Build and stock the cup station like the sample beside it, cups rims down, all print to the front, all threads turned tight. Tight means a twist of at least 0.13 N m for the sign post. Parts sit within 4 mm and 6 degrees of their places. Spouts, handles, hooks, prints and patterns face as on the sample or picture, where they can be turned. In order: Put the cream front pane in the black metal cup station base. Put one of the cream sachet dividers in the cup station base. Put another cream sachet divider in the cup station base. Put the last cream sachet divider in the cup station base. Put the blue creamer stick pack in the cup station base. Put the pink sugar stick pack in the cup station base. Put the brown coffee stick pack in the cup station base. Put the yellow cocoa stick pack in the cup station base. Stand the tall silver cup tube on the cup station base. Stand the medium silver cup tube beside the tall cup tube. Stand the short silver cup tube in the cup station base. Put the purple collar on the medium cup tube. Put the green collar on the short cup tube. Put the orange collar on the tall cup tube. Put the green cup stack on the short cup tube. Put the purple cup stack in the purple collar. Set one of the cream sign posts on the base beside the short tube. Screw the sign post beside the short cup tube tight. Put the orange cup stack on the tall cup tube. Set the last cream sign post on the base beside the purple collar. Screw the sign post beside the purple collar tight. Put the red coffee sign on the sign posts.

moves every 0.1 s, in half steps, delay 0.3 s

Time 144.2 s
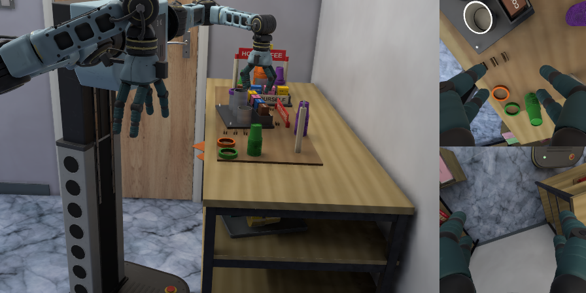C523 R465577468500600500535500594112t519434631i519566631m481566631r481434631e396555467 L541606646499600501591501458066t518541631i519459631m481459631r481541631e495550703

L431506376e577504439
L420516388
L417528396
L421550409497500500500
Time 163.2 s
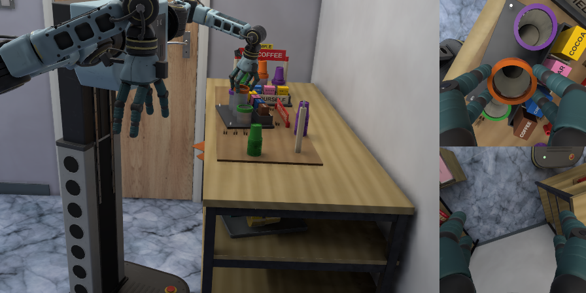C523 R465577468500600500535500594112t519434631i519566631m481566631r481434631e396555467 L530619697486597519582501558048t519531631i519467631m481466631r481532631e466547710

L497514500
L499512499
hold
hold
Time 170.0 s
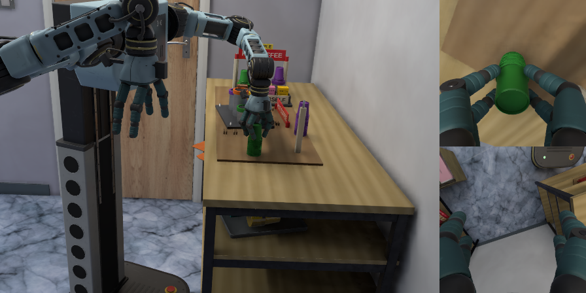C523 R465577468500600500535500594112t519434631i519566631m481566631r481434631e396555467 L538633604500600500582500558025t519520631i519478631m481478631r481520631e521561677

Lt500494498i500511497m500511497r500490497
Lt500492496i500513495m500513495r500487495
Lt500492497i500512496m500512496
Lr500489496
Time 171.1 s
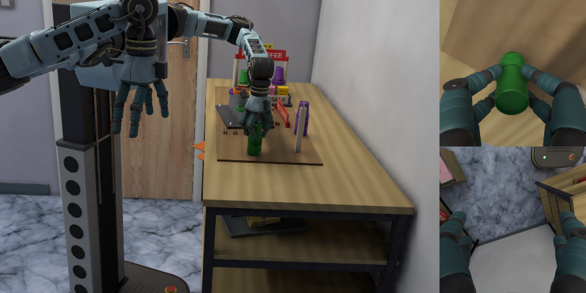C523 R465577468500600500535500594112t519434631i519566631m481566631r481434631e396555467 L538633604500600500582500558020t519517630i519481630m481481630r481517630e521561677

L495432554
L492434585
L490446610
L488460626
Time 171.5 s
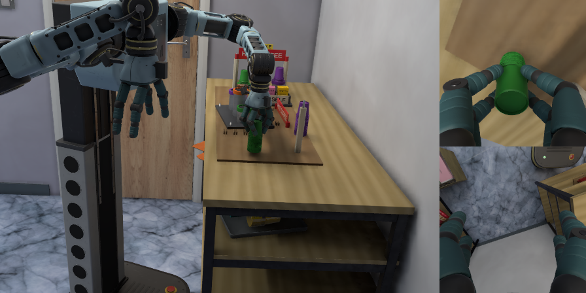C523 R465577468500600500535500594112t519434631i519566631m481566631r481434631e396555467 L538627606500600500582500558020t519517630i519481630m481481630r481517630e519557681

L487470636
L487476639
L487476639
L487476639
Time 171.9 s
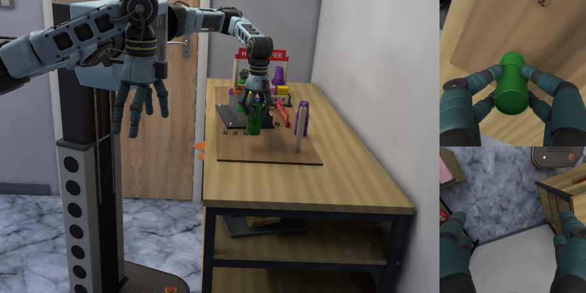C523 R465577468500600500535500594112t519434631i519566631m481566631r481434631e396555467 L537618623500600499582500558020t519517630i519481630m481481630r481517630e505553696

L487476639
L487476639e386492536
L487478639503500500500e393496524
L487480630
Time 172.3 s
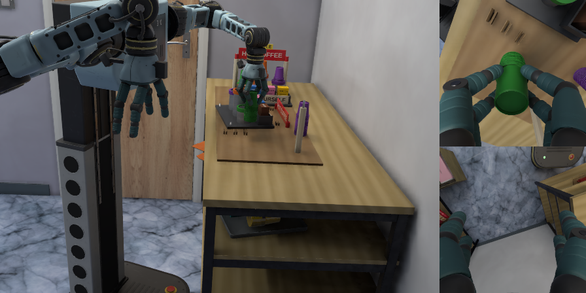C523 R465577468500600500535500594112t519434631i519566631m481566631r481434631e396555467 L535614648500600499582501558020t519517630i519481630m481481630r481517630e485550707

L488484620
L491496592
L493508564
L496512533
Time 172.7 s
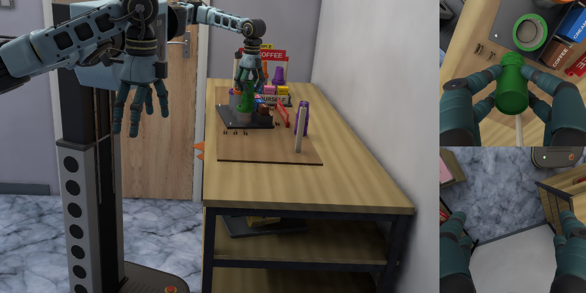C523 R465577468500600500535500594112t519434631i519566631m481566631r481434631e396554467 L534610668500600499582500558020t519517630i519481630m481481630r481517630e469549710

hold
hold
L499500501
hold
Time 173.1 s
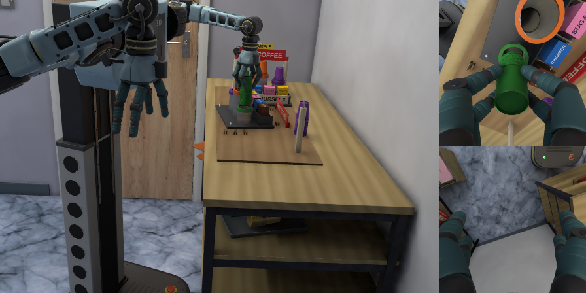C523 R465577468500600500535500594112t519434631i519566631m481566631r481434631e396555467 L533611678500600500582500558020t519517630i519481630m481481630r481517630e464548710

hold
L497504503
L497510503497500500500
L497516503
L497518503
L499520501
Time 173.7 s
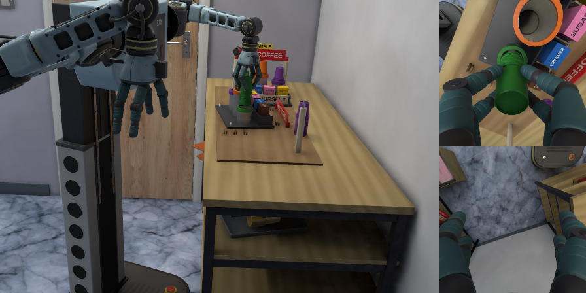C523 R465577468500600500535500594112t519434631i519566631m481566631r481434631e396555467 L533612678500600500582500558020t519517630i519481630m481481630r481517630e464548710

L499524501
L497532500
L497538500e504508501
L499548501
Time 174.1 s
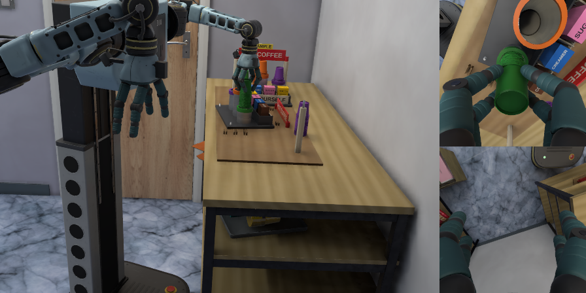C523 R465577468500600500535500594112t519434631i519566631m481566631r481434631e396555467 L533615678500600499582501558020t519517630i519481630m481481630r481517630e465548710

L499560504
L499564507
L503544508
L499516501
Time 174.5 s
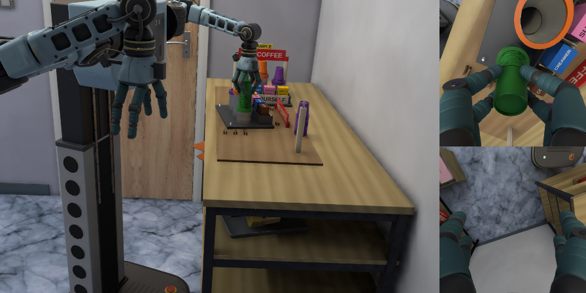C523 R464578467500600501535499594112t519434631i519566631m481566631r481434631e396555467 L533620677500600500582500558019t519516629i519481630m481480631r481517630e466549710

Lt500493498i500509497m500510497
hold
L497500500
hold
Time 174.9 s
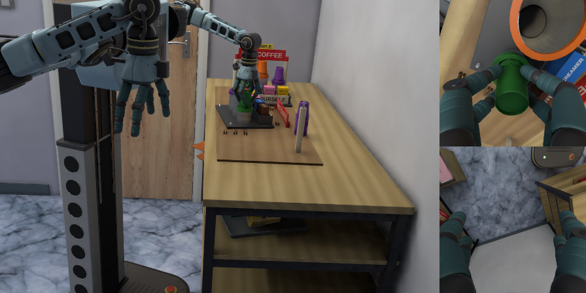C523 R465577468500600500535500594112t519434631i519566631m481566631r481434631e396555467 L533626678500600499582501558019t519516630i519481630m481481630r481517630e467549710

hold
hold
hold
hold
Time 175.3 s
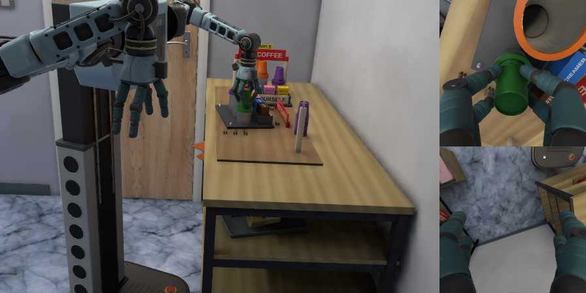C523 R465577468500600500535500594112t519434631i519566631m481566631r481434631e396555467 L533626678500600499582501558019t519516630i519481630m481480630r481517630e467549710

L497498500
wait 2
Lt500497499i500505499m500505499r500495499
Lt500501500i500501500m500500501r500501500
Lt500502500i500498500m500498500r500502500
Lt500504500i500496500m500496500r500504500
Lt500508500i500493500m500493499r500507500
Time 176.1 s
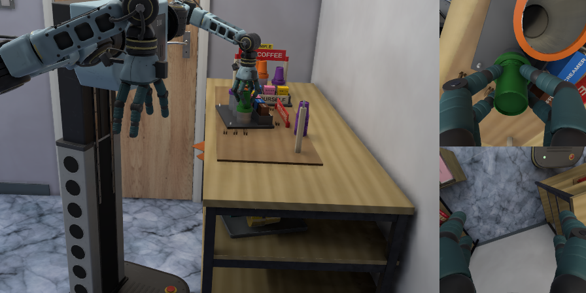C523 R465577468500600500535500594112t519434631i519566631m481566631r481434631e396555467 L533626678500600499582501558020t519516630i519480631m481480631r481518630e467549710

Lt499510501i500492500m500492500r500508500
L499500499t499507501i500496500m500496500
Lt500503500i500499500m500499500r500503500
L499490499
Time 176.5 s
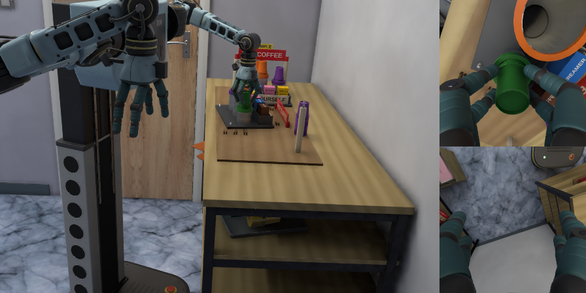C523 R465577468500600500535500594112t519434631i519566631m481566631r481434631e396555467 L533626678500600499582501558035t519525630i519474631m481473631r481524631e467549710

L497474500
L500448500
L503418500
L523408491
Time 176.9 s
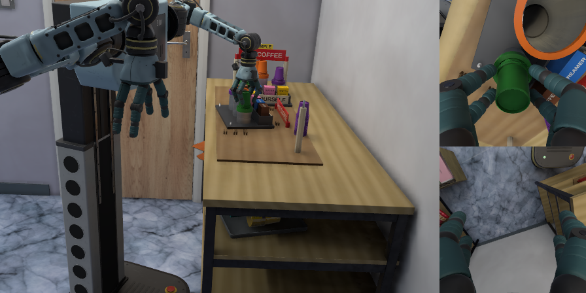C523 R465577468500600500535500594112t519434631i519566631m481566631r481434631e396555467 L533625678500600499582501558039t519528630i519472631m481472631r481527631e466549710

L554414480
L587438465500500500500
L614464455
L627486448
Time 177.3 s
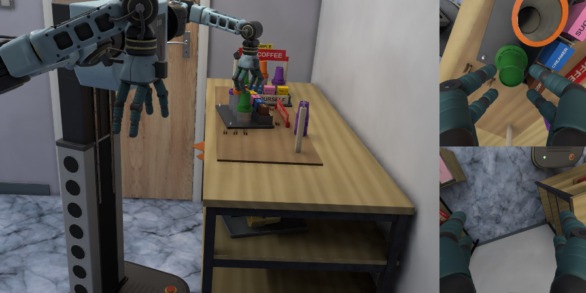C523 R465577468500600500535500594112t519434631i519566631m481566631r481434631e396555467 L536611677500600499582500558039t519528630i519473631m481472631r481527631e468548710

L631500447
L631504447501500499500
L631506447
Re501500499 L628504447e618506423
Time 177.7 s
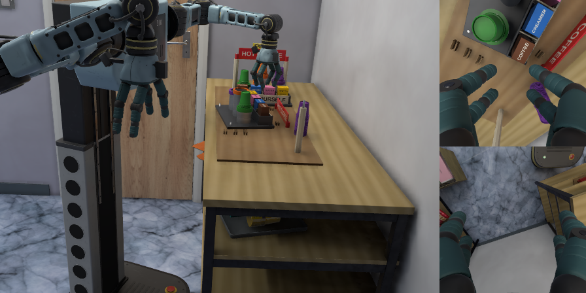C523 R465577468500600500535500594112t519434631i519566631m481566631r481434631e396555467 L556607669499600499582501558039t519528630i519473631m481472631r481527631e488550705

L623506449
L601510460503500497500
L569518473
L537522486
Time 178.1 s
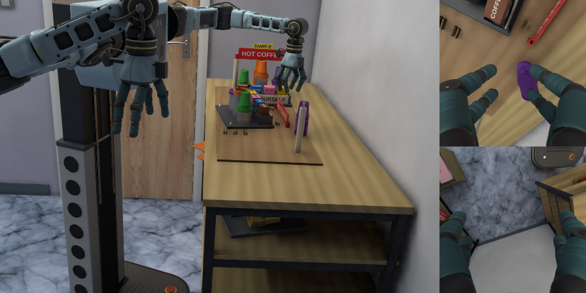C523 R465577468500600500535500594112t519434631i519566631m481566631r481434631e396555467 L577608660499600499582502558039t519528630i519473631m481472631r481527631e508551693

hold
L503508500
hold
hold
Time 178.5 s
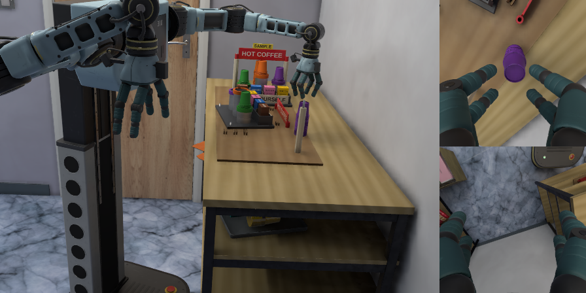C523 R465577468500600500535500594112t519434631i519566631m481566631r481434631e396555467 L586611657499600500582501558039t519528630i519473631m481472631r481527631e516552686

hold
L499514501
L499528501
L500542503
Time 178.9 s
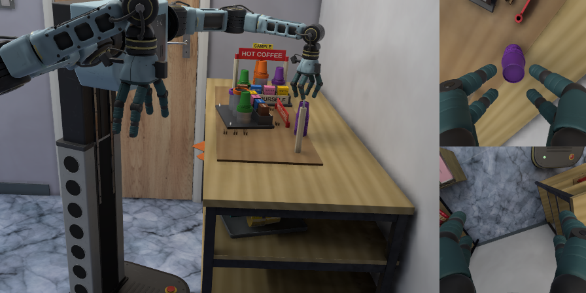C523 R465577468500600500535500594112t519434631i519566631m481566631r481434631e396555467 L587612657500600500582500558039t519528630i519473631m481472631r481527631e516552686

L499546501
L499548501
L497548500
L497546500
